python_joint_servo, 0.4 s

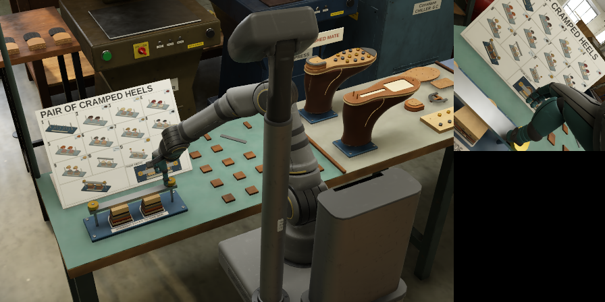R joints 0 22 40 113 -69 35 86, 465 231 96, 0 0 -100, 100 2 0, 58, tips 17 0 104, 18 70 106, 3 71 105. Torso joints 522. Base. Camera -813 614 1133, 73 -34 -59, -43 -90 -2
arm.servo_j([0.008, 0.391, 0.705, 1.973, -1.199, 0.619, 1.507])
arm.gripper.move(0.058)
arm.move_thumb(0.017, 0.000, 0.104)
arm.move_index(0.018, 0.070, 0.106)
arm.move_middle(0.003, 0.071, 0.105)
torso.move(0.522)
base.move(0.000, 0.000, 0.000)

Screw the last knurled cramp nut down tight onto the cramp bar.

arm.servo_j([0.062, 0.373, 0.688, 1.991, -1.192, 0.567, 1.458])
arm.gripper.move(0.043)
arm.move_thumb(0.013, 0.016, 0.104)
arm.move_middle(0.004, 0.071, 0.105)
